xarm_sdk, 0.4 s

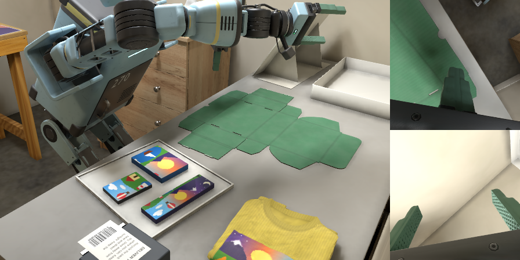R 747 43 359, 79 61 -5, -36 40 -84, 100. L 374 167 135, -4 -4 -100, -56 83 -2, 0. Base. Camera 859 -1009 591, -37 79 -49, 90 44 3
right.set_servo_cartesian([746.9, 42.7, 358.7, -93.2, 32.5, -54.4])
right.set_gripper_position(773)
left.set_servo_cartesian([373.6, 167.1, 134.8, -179.1, -3.0, -145.8])
left.set_gripper_position(0)
base.move(0.0, 0.0, 0.0)

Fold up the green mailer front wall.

right.set_servo_cartesian([753.5, 36.9, 329.7, -103.1, 43.6, -66.0])
left.set_servo_cartesian([372.2, 158.1, 133.9, -179.5, -2.7, -145.8])
left.set_gripper_position(1)
